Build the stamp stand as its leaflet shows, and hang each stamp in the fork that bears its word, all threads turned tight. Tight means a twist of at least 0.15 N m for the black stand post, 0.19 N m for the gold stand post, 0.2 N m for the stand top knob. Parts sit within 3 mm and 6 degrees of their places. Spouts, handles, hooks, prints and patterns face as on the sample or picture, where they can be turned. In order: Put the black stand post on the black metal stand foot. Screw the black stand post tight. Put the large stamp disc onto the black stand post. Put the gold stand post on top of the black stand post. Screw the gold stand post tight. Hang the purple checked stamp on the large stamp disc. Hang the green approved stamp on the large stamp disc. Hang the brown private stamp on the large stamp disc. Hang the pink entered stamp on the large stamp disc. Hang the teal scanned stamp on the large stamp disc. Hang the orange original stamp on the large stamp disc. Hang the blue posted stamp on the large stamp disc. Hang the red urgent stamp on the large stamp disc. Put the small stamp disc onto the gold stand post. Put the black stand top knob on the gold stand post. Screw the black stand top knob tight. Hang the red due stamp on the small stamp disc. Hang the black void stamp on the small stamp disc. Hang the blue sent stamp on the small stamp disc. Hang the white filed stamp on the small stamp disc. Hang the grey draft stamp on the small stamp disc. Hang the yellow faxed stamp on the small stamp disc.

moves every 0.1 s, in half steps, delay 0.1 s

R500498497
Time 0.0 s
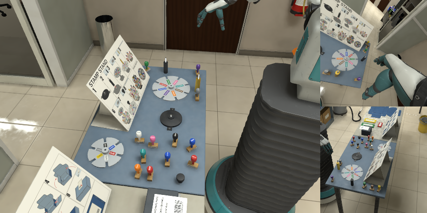C545 R559636525500600500407500537096t515488623i521606624m504606625r487607622l472604602e648541532

R500492497
R500476497e506484502
R500458497e504464501
R500444497e504450501
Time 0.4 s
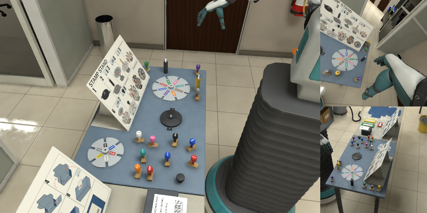C545 R559634525500600500407500537096t515488623i521606624m504606625r487607622l472604602e648540531

R501446496e503452503
R500452497e502458504
R498464499e498466512
hold
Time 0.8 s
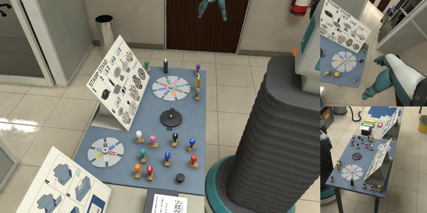C545 R560623525500600500407500537096t515488623i521606624m504606625r487607622l472604602e648530530

hold
hold
hold
R500494494
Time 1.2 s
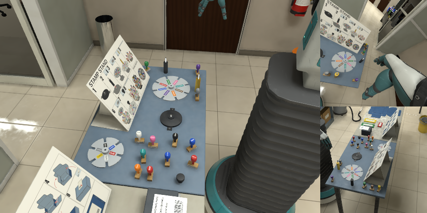C545 R559623525500600500407500537096t515488623i521606624m504606625r487607622l472604602e647528531

hold
hold
Ri501500500r500492501l500499501
Ri502500500m501500500r500462496l502480507
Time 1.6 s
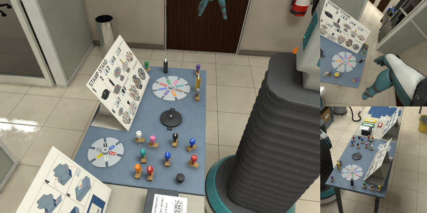C545 R559622525500600500407500537096t515488623i521606624m504606625r487606622l472604602e648527531

Rm502500500r502438471l505448498
Rm502500500r503449450l507439471
Ri501500500r503477453l505462452
Rl502489465
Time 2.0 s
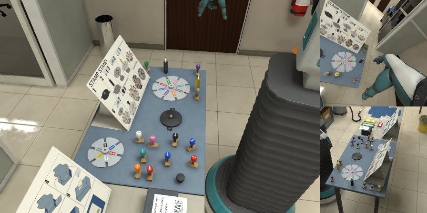C545 R559622525500600500407500537096t515488623i523606624m506606625r490541582l478541587e648527531

Rr500500492l500501484
hold
R498496499r500500499
R497494500502500501500l500500499
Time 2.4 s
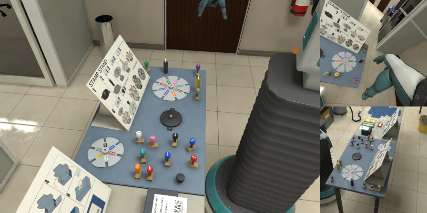C545 R559622525500600500407500537096t515488623i524605624m506606625r490540567l479539561e648527531

R496490507
R494486516503500505500
R491482526504502508500
R489480535505502509500
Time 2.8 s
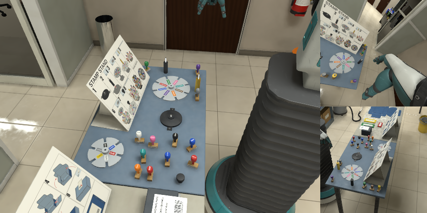C545 R558621528498600501407497537096t515488623i524605624m506606625r490540566l478539560e649528532

R488476545505502509500
R490474552507502511500
R492472559508504512500
R495472569510506513500
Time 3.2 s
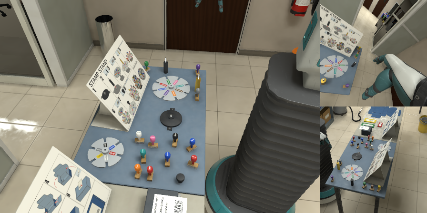C545 R556617537491599505408490538096t515488623i524605624m506606625r490540566l478539560e655534537

R498474577510508513500
R503480583508508512500
R508484590508510512500
R514490592509510511500
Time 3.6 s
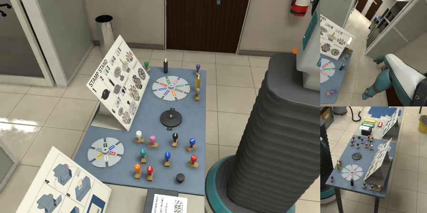C545 R556612554483598511411479542096t515488623i524605624m506606625r490540566l478539560e663545544

R520500595509512508500
R527510593508514506500
R531520591505514504500
R533532585503514503500
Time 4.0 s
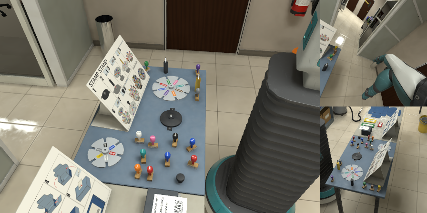C545 R561613573478596518417472548096t515488623i524605624m506606625r490540566l478539560e672563550

R537544580501512498500
R538556573501512496500
R535566564498512493500
R534576552495510493500e504602495
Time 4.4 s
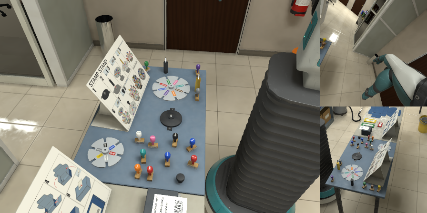C545 R568623590481596520421473555096t515488623i524605624m506606625r490540566l478539560e677585552

R532582540494508492500e499614486
R528588529492506491500
R525588521492504491500
R519588508491502489500
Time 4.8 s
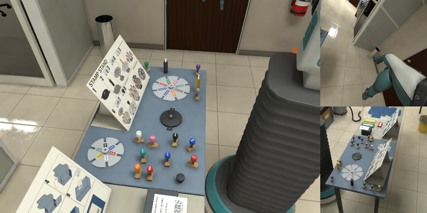C545 R575641598488598515422481560096t515488623i524605624m506606625r490540566l478539560e676605549

R516586500491502489500
R511580491489500491500
R507574488489498491500
R506566484491496492500
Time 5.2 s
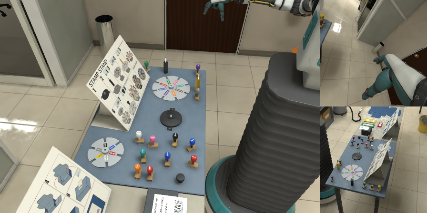C545 R578658597494600508421490561096t515488623i524605624m506606625r490540566l478539560e673621545

R501558483491496492500
R500550482492498494500
R499536483494498495500
R499526486495498496500
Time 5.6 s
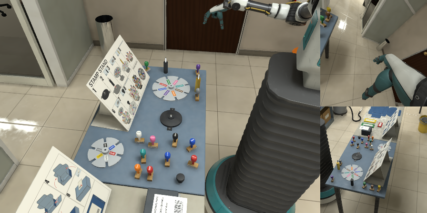C545 R578670594499600502420498560096t515488623i524605624m506606625r490540566l478539560e669630540

R501514490
R500504494
hold
R500498497
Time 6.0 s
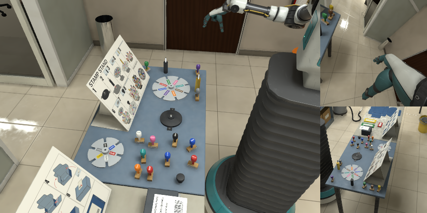C545 R578673593500600500419500559096t515488623i524605624m506606625r490540566l478539560e668633538

hold
hold
R500496497
hold
R501494496
R500492494
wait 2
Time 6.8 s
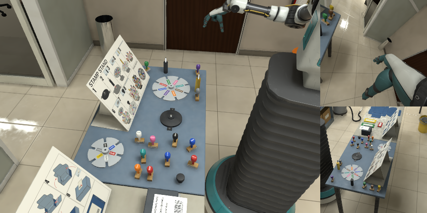C545 R579673592500600500419500559096t515488623i524605624m506606625r490540566l478539560e668633538

hold
hold
B498500506
B495499518
B491498532
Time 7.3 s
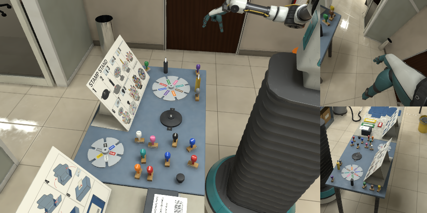C545 R577673592500600500419500558096t515488623i524605624m506606625r490540566l478539560e668633539

B488498543
B484498553
B482497562
B480496569
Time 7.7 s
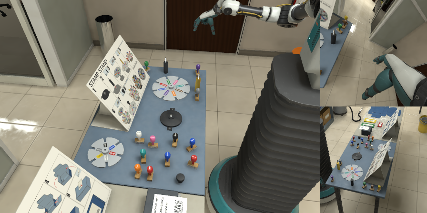C545 R561673581500600500411500547096t515488623i524605624m506606625r490540566l478539560e659633540

B479496574
B478495578
B478495578
B478495576
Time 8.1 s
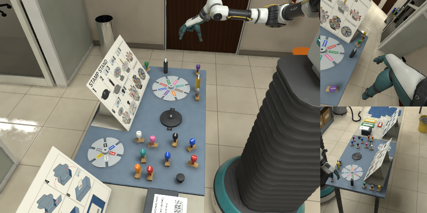C545 R539672558500600500403500526096t515488623i524605624m506606625r490540566l478539560e644633541

B479496572
B481497566
B484497558
B487497547
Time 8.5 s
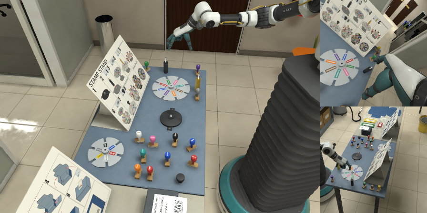C545 R523672534500600500400500505096t515488623i524605624m506606625r490540566l478539560e629633538

B490498537
B493499525
B496500512
hold
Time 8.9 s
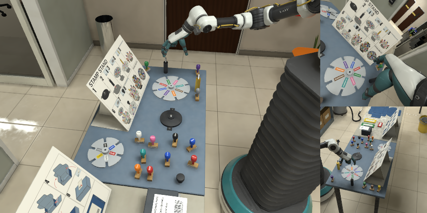C545 R517673521500600500400500496096t515488623i524605624m506606625r490540566l478539560e621633535

hold
hold
R500478500t500503501i500496501m500496500
R497460503500502500500t500512501i500485501m500488500
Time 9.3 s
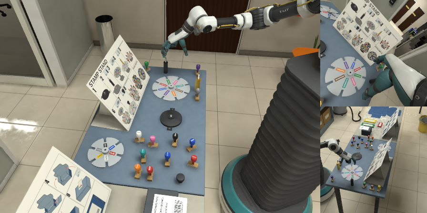C545 R517672521500600500400500496096t515488623i524605624m506606625r490540566l478539560e621633535

R491450511500508500500m500488500
R484458523500514500500t500512500i500489500m500488500
R474482541500522500500t500511500i500489500m500488500
R469512555500526500500t500513500i500489500m500488500
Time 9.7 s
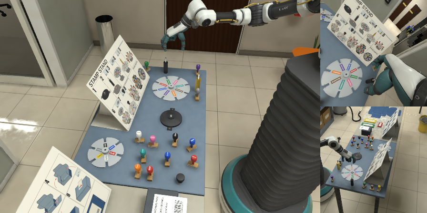C545 R515664524500600500400500502072t515502624i524588626m506591625r490540566l478539560e618629537

R468548567500528500500t500513500i500489500m500488500
R469570571502528501500t500511500m500488500
R476582563502522501500t500509500i500495500m500495500
R480578551502516501500t500502500i500496500m500496500
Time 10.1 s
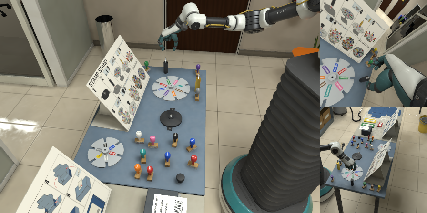C545 R508675538500600499402500521043t515518624i524576626m506575625r490540566l478539560e613634530

R488566537t500502500
R493552520502506501500t500507499i500495499m500494499r500500499l501500499
R499536510t500502500i500499500m500499500
R500520503
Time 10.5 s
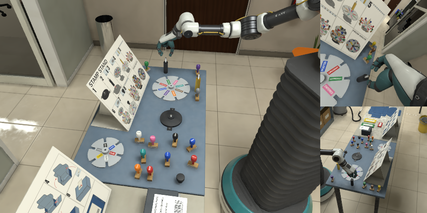C545 R505688545500600499404500527032t515523624i524571625m506571625r490540566l479539560e608638522

R502506501
Ri500501500
hold
Rr500500501
hold
R503502497
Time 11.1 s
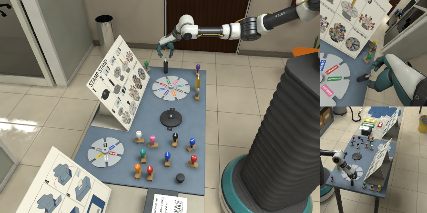C545 R505690545500600500404500527035t515522624i524572626m506572625r490540566l479539559e608639521

R503512497
R503522497
R504530498
R504536498
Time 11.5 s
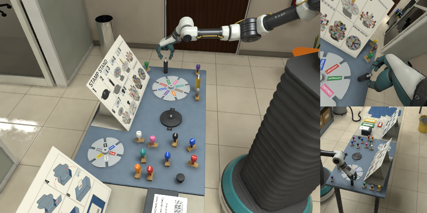C545 R505693545500600500404500527035t515522624i524572626m506572625r490540566l479539559e607639520

R504536498
R503530497t500511500i500488500m500488500
R503522497t501508498i500495499m500496499r500500499
R501514498t500503500i500496500m500497500
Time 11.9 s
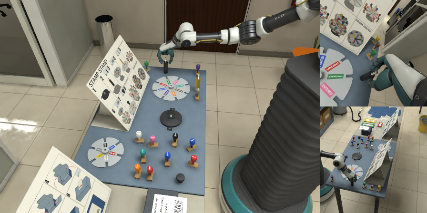C545 R506701545500600500404500527024t515527625i524566626m506566626r490540566l479539559e606641516

R503506500t500502499i500497499m500498499
R504502498t501516496i499490498m500490497r500500498l500500499
R503498497t503528490i498484495m499485494r500500497l500500497
Rt504533486i497482494m499485493
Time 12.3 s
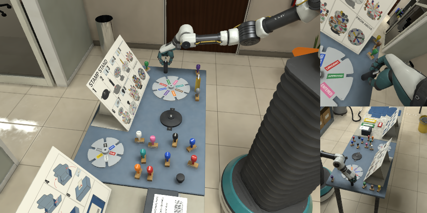C545 R506703545500600500404500527018t515530624i524564625m506563624r490540565l479539558e605641515

Rt503525491i497486496m500489496r500500497l501500497
Rt502521492i498488496m500491496r500500497
R503494497l501501498
R502476494501498498500r500500497l500500498
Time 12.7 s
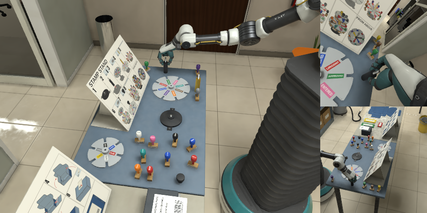C545 R506703545500600500404500527017t515531624i524564625m506563625r491540561l479539555e605641515

R503454487501492498500
R504432464500478500500r499501497l500500498
R509424437500462500500
R508430410500446500500t503525490i497486495m500489495l500501499
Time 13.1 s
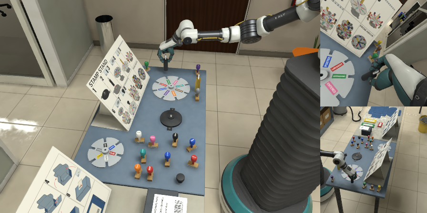C545 R506694540500600500402500517017t515531623i524563625m505563624r490540558l479540552e608641518

R507442391500436500500t504528489i497484495m500487495r500501499l500501499
R506458380500432500500t504531487i497483494m500486494
R505468376498430499500r500502499l500501499
R503478375498430499500
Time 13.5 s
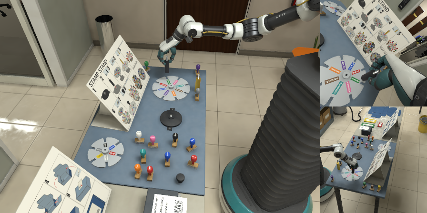C545 R507684520500600501403500475017t515531624i524563625m506563625r490541557l478541551e610640521

R502480374497430500500i497482493
R504482373499430502500
R507482373499432502500
R509490374500432500500
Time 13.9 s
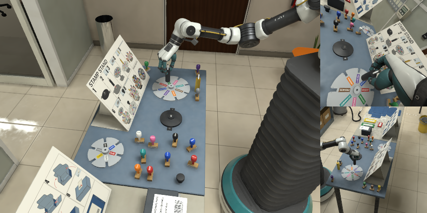C545 R507681495500600501425500434017t515531624i524563625m506563625r490543556l478541551e604642512

R509502377498432499500
R508514379500430500500
R509522380500430500500
R509526390500436500500
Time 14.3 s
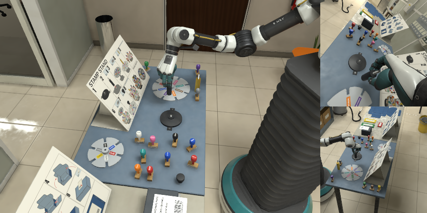C545 R508683471500600500464500407017t515531624i524563625m506563625r490543556l478541551e595643495

R510526404500444500500
R508526425500456500500
R508526444500466500500
R505522465500480500500
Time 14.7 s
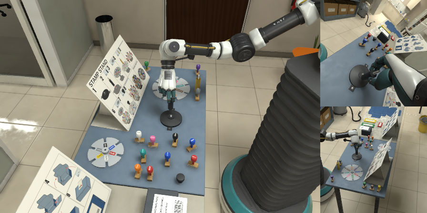C545 R510689453500600500499500400017t515531624i524563625m506563625r490543556l478541551e586637478

R504514483502490501500
R504506495t504528488i497484494m500487494l500501500
Rt503521492i497487495m500491496r500501499
hold
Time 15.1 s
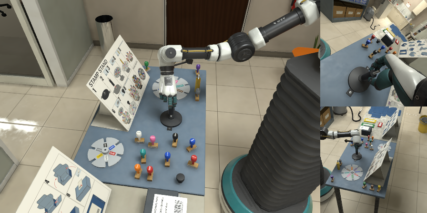C545 R510693450500600501506501400017t515531624i524563625m506563625r490543556l478542551e583634473

hold
hold
R503498500497500500500
R503500500493500499500
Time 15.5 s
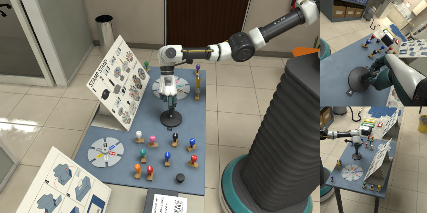C545 R510693450500600500506500400017t515531623i524564625m506563625r490543555l478542551e583634473

R504502501493500499500
R503504500496500499500
R504508498
R504508498
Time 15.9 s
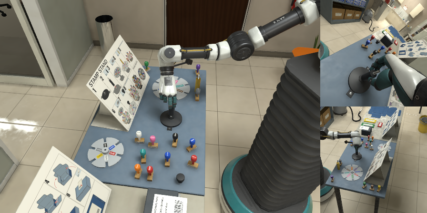C545 R510694450501600497506496400017t515531623i524564625m506563625r490543555l478542551e583633474

R504510498
R504508498
hold
Rt503523492i498486495m500489495
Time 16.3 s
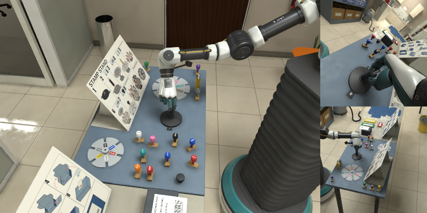C545 R510696450501600496506496400017t515531623i524564625m506563625r490543555l478542551e582631473

Rt503526490i498484494m500488495
Rt502521493i498487496m500490496
Rt503525491i497484495m500488495
R504498501500512500500t503527489i497483494m499487494
R504498501500530500500
R506498502500550500500t503525490i497484494
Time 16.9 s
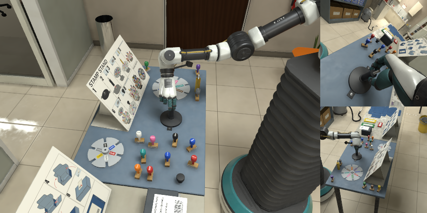C545 R510696450501600497501497400017t515531623i524564625m506563625r490543555l478542551e583633473

R507498501500566500500t503524491m500488495
R506498500500578500500
R506498500500592500500t504523492i498485495
R506498500500604500500
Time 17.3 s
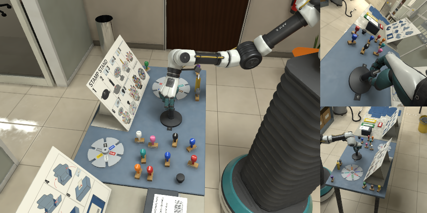C545 R510696450499600497456497410017t515531623i523564625m505563625r490543555l478542551e596647478

R507498498500610500500t503522492m500489495
R505500497500610500500t503521492
R505500497502610501500t503520493i498485495
R504498498502612501500m500489496
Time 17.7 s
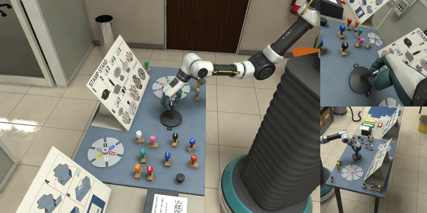C545 R511697450498600498407497463017t515531623i524564625m505563625r490543555l478542551e610658472

R503498497502610501500
R503500497500608500500
R503500497500608500500
R503500497501610498500
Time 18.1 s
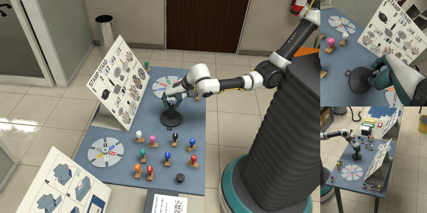C545 R511697450497600499407497536017t516531624i524564625m506563625r490543555l478542551e614658457

R501500496503608500500t501520493i498486495m500491496
R500500497503604500500
R501500498503588500500i498487496
R501500498500568500500t503518494i498489496m500492496
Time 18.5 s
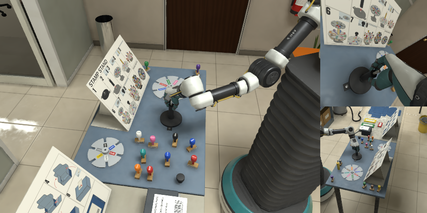C545 R510697449498600502453497588017t514530624i524563625m506563625r490543555l478542551e603648447

R503498500500526500500t502508498i499496499m500497499
R503498500498482499500t501500500i500501500m500501500
R506500500498440499500t501498500i500503500m500503500
R506500500498412499500t501497500i500504500m500504500
